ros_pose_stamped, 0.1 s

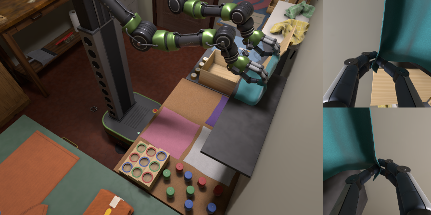R 837 -100 1254, 95 0 -30, 30 0 95, 0, tips 0 -2 145, 12 8 147, -12 8 147. L 838 95 1254, 95 0 -30, -30 0 -95, 0, tips 0 3 145, 12 -7 147, -12 -7 147. Base. Camera 805 -830 1909, -31 50 -81, 86 51 -1
right_pose: {position: {x: 0.8366, y: -0.0996, z: 1.2538}, orientation: {x: 0.569, y: 0.570, z: 0.419, w: 0.419}}
right_gripper: {position: 0.0000}
right_thumb: {thumb_x: 0.0000, thumb_y: -0.0018, thumb_z: 0.1448}
right_index: {index_x: 0.0115, index_y: 0.0079, index_z: 0.1474}
right_middle: {middle_x: -0.0115, middle_y: 0.0078, middle_z: 0.1468}
left_pose: {position: {x: 0.8376, y: 0.0947, z: 1.2544}, orientation: {x: -0.569, y: 0.570, z: -0.419, w: 0.419}}
left_gripper: {position: 0.0000}
left_thumb: {thumb_x: 0.0000, thumb_y: 0.0035, thumb_z: 0.1453}
left_index: {index_x: 0.0115, index_y: -0.0071, index_z: 0.1473}
left_middle: {middle_x: -0.0115, middle_y: -0.0066, middle_z: 0.1469}
base: {forward: 0.0000, left: 0.0000, turn_left: 0.000}

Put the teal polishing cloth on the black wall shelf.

right_pose: {position: {x: 0.8569, y: -0.0999, z: 1.2334}, orientation: {x: 0.573, y: 0.574, z: 0.413, w: 0.414}}
right_thumb: {thumb_x: 0.0000, thumb_y: 0.0211, thumb_z: 0.1299}
right_index: {index_x: 0.0115, index_y: -0.0138, index_z: 0.1365}
right_middle: {middle_x: -0.0115, middle_y: -0.0128, middle_z: 0.1361}
left_pose: {position: {x: 0.8579, y: 0.0944, z: 1.2340}, orientation: {x: -0.573, y: 0.573, z: -0.415, w: 0.414}}
left_gripper: {position: 0.0005}
left_thumb: {thumb_x: 0.0000, thumb_y: -0.0219, thumb_z: 0.1293}
left_index: {index_x: 0.0115, index_y: 0.0151, index_z: 0.1361}
left_middle: {middle_x: -0.0115, middle_y: 0.0146, middle_z: 0.1361}
base: {forward: -0.0002, left: 0.0000, turn_left: 0.000}
